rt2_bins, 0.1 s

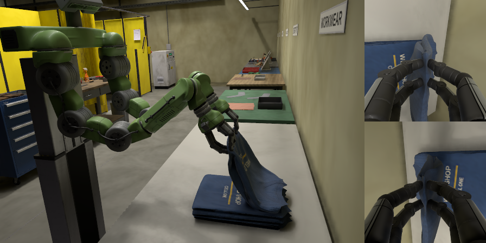R 667 -87 1077, 55 2 -83, -83 -3 -55, 2, tips 19 -10 147, 18 9 147, -18 9 146, -18 -9 147. L 664 98 1077, 55 2 -83, 83 2 56, 3, tips 18 9 147, 18 -10 146, -18 -9 147, -18 10 147. Base. Camera 784 -1011 1448, -28 92 -28, 96 28 -5

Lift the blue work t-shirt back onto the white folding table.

0 132 132 137 128 126 128 255 128 128 128 128 128 128 128 128 128 128 128 128 132 132 136 128 125 128 255 128 128 128 128 128 128 128 128 128 128 128 128 128 128 128
